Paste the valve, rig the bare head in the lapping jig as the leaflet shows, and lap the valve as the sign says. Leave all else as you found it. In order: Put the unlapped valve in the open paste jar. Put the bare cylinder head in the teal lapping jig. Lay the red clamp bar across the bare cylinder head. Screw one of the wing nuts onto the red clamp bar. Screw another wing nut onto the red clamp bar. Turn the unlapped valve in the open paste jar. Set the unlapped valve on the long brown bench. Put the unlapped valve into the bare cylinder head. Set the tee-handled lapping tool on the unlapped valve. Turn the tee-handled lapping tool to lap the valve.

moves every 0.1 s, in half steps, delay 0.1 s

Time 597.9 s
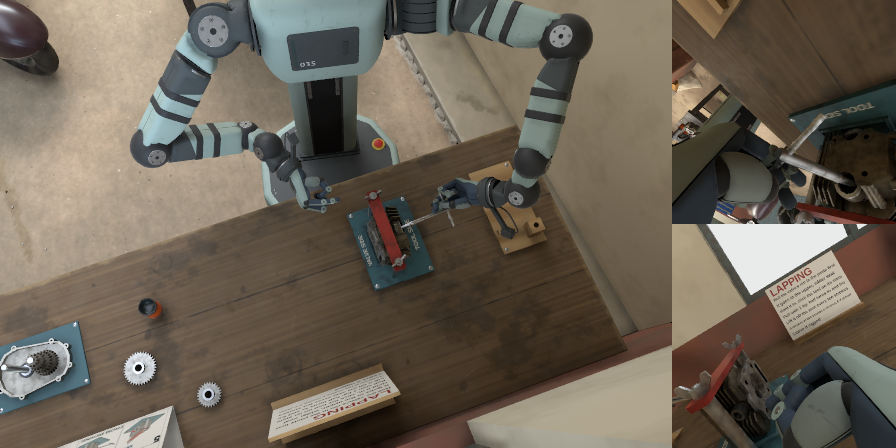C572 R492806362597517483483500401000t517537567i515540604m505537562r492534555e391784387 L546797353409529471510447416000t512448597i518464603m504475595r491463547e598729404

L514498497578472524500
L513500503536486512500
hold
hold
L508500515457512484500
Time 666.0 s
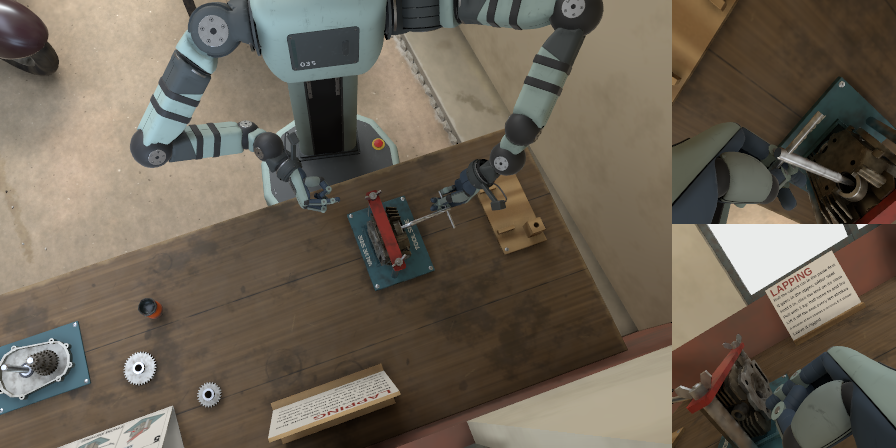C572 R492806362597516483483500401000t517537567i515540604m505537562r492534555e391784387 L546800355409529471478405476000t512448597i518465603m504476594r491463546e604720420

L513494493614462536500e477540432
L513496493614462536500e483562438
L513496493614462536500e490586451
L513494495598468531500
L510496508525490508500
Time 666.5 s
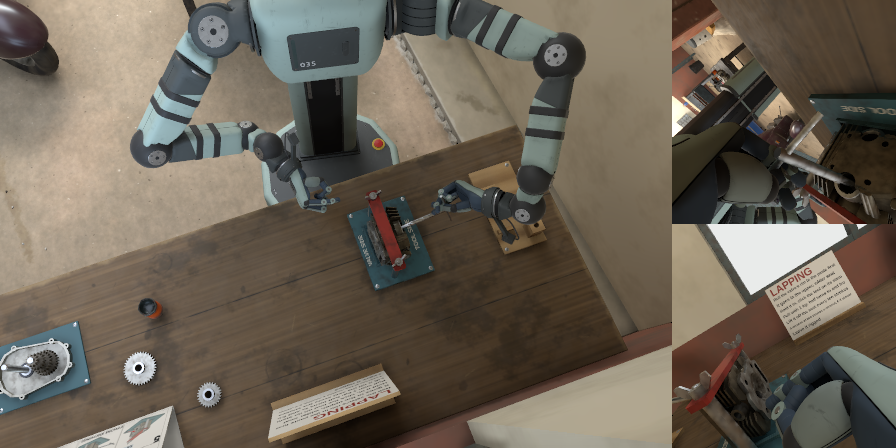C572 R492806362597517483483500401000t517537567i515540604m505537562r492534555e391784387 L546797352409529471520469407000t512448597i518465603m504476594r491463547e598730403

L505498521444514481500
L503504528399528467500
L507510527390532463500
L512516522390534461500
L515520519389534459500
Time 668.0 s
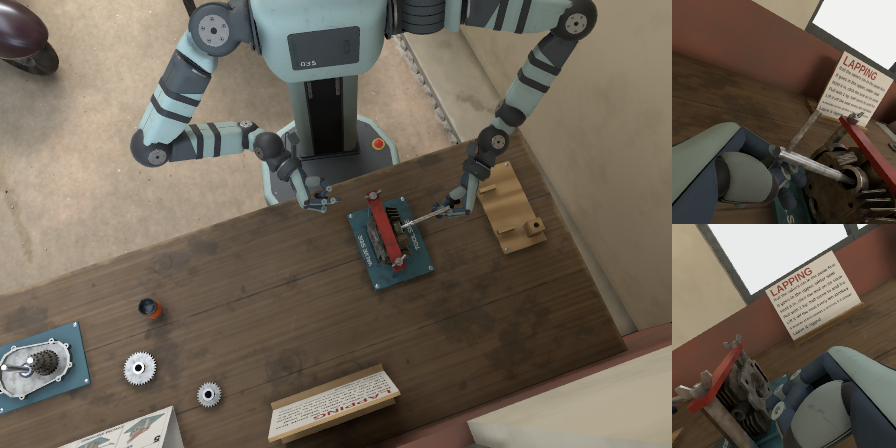C572 R492806362597517483483500401000t517537567i515540604m505537562r492534555e391784387 L549806353409530470465486593000t512448597i518465603m504476594r491463546e612742433

L514494490402528471500
L505496497438516484500
L498498499
L492500500494500501500
L487500499
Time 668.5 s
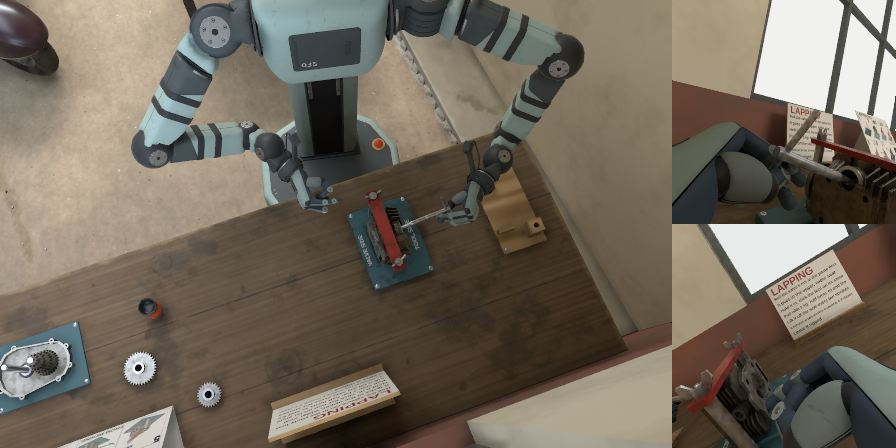C572 R493806362597517484483500401000t517537567i515540604m505537562r492534555e391784387 L549806350410529469482540590000t512448597i518465603m504476594r491463546e608753419

L487500499t506481486
hold
hold
hold
L501496504
L508494506
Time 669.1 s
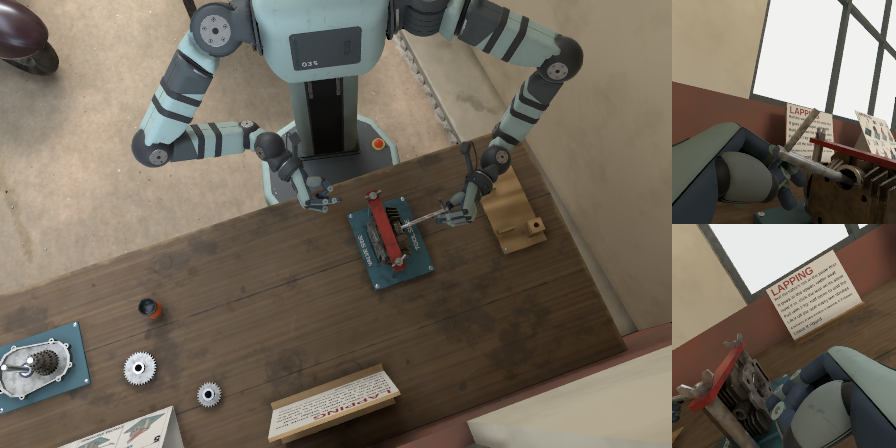C572 R493806363597517483483500401000t517537567i515540604m505537562r492534555e391784387 L548806350410529468482541589000t512448597i518465603m504476594r491463546e607754418

L514492507
L515492509505498503500
L509492510538488513500
L506490515573476527500
Re498498499 L502490518589470534500t507480485e526446590
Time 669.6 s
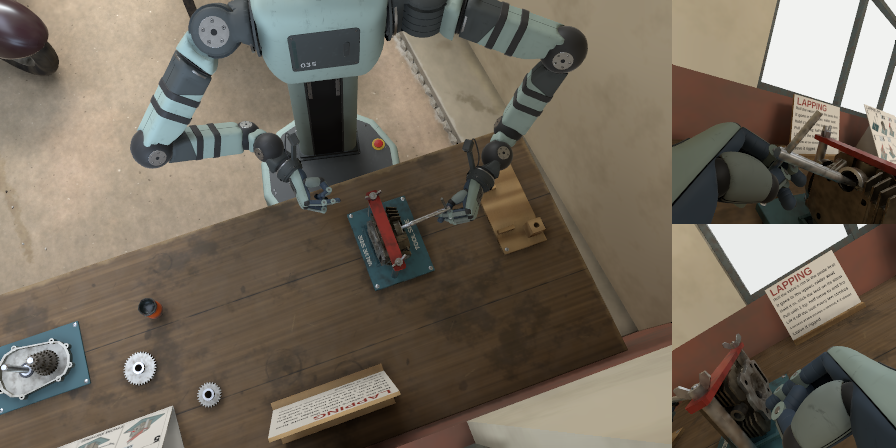C572 R492806362597517483483500401000t517537567i515540604m505537562r492534555e391784387 L549805351410530469476523594000t512448597i518465603m504476594r491463546e609750421

L502492516591470533500
L501492514591472533500
L502490510594470532500
L504490507601468533500
L505488505603466534500
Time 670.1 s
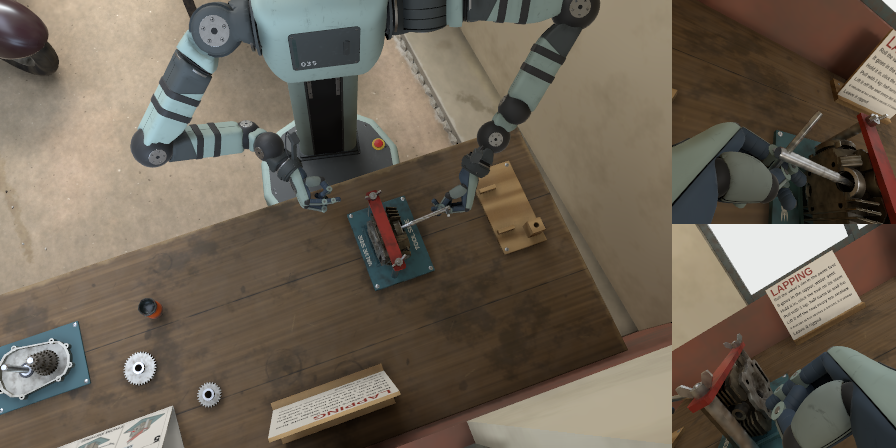C572 R492806363597517483483500401000t517537567i515540604m505537562r492534555e391784387 L548803354409529470459441569000t512448597i518464603m504476594r491463546e613739437

L505488503605464534500
L507486502610462535500
L508486500612462536500
L509488496614462536500
L511490495614464536500
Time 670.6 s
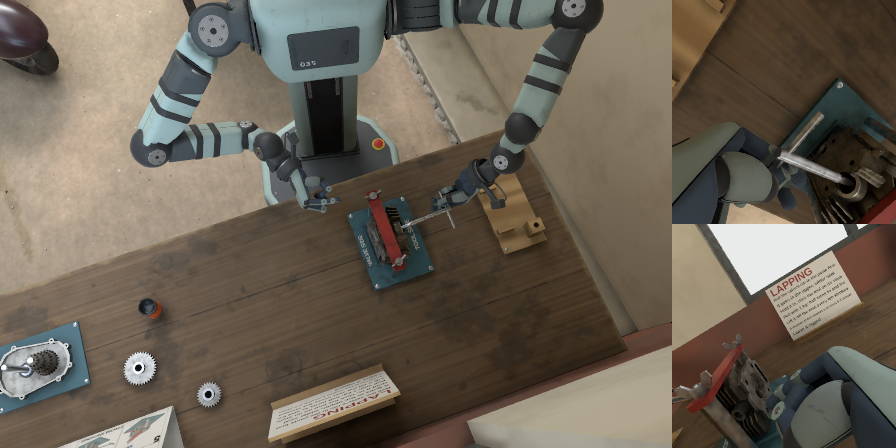C572 R492806362597517483483500401000t517537567i515540604m505537562r492534555e391784387 L546800355409528470477405478000t512448597i518465603m504476594r491463546e605720420

L513492493614462536500
L513496493614462536500
L513496493614462536500
L513494495603466534500
L510496506533488510500
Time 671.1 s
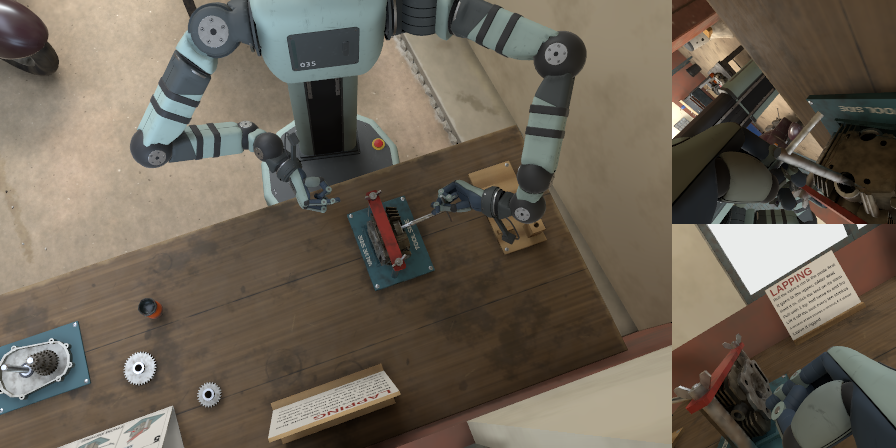C572 R492806362597517483483500401000t517537567i515540604m505537562r492534555e391784387 L546797352409529471519467407000t512448597i518465603m504476594r491463547e598730403

L505498519451514483500
L503502528403528466500
L507510529390532463500
L512516524390534461500e520452565
L515520519390534461500e528478573
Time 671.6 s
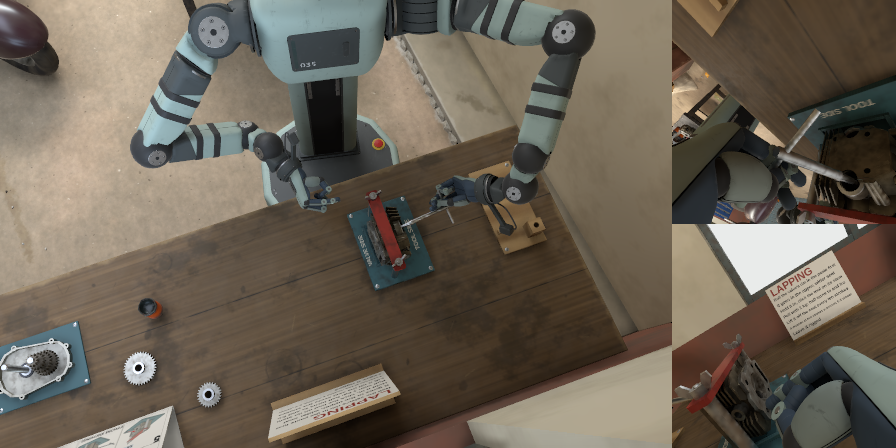C572 R492806362597516484483500401000t517537567i515540604m505537562r492534555e391784387 L545798355409528470497422437000t513448597i518464603m504476595r491463547e600722410

L516522515390534461500e533502574
L517524510390534461500e540528577
L520524505390532461500
L521524501392530465500
L519522495395530466500
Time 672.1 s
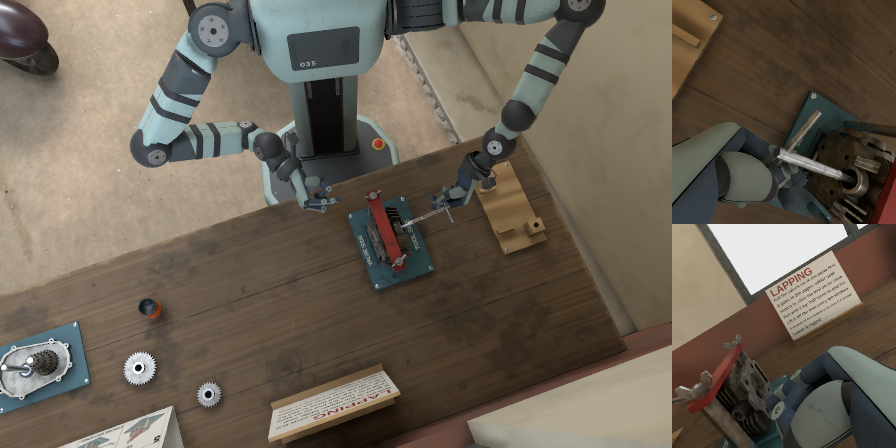C572 R492806362597516483483500401000t517537567i515540604m505537562r492534555e391784387 L547803356409528471462414534000t512448597i518464603m504476595r491463547e609725428

L521518493397528466500
L522514488401526467500
L521512486406524468500
L521508486406526470500
L517500487399528467500
